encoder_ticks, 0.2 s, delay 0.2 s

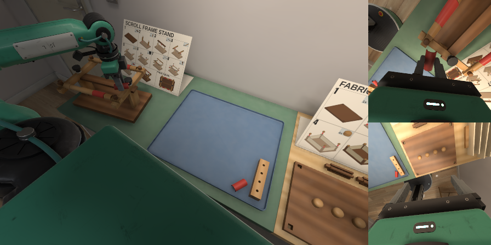R joints 116 65 -93 118 -70 103 -125, 462 -319 388, 0 0 -100, 0 -100 0, 110. L joints 75 101 -77 120 -89 86 -27, 377 548 219, 1 0 -100, 72 69 1, 25. Torso joints 668. Base. Head 37 53. Camera 113 45 650, 48 36 -80, 60 -80 0
3373,2788,985,3394,1250,3215,627,110,2907,3199,1166,3408,1037,3031,1736,25,668,0,0,2048,2464,2649

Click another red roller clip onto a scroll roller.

3373,2787,985,3393,1250,3215,627,110,2882,3297,1164,3315,1068,3000,1425,1,667,0,0,2048,2463,2648
